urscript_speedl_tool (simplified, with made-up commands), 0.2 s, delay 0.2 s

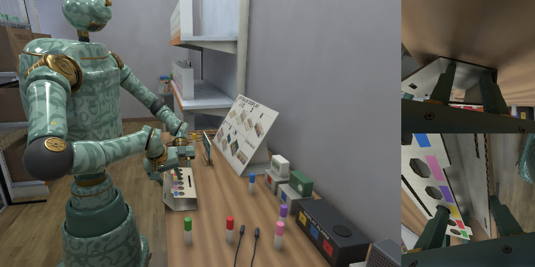R -114 453 777, 22 90 39, -94 29 -15, 58. L -73 488 865, 11 73 -68, 99 0 16, 35. Base. Camera 506, 0 33 94, 100 1 0

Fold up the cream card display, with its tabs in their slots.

right: speedl(in_tool([0.001, -0.015, 0.001, -0.02, -0.03, 0.02]), a=5)
right: rq_move(186)
left: speedl(in_tool([0.000, 0.000, 0.000, 0.00, 0.00, 0.00]), a=5)
left: rq_move(171)
set_base([0.000, 0.000, 0.00])
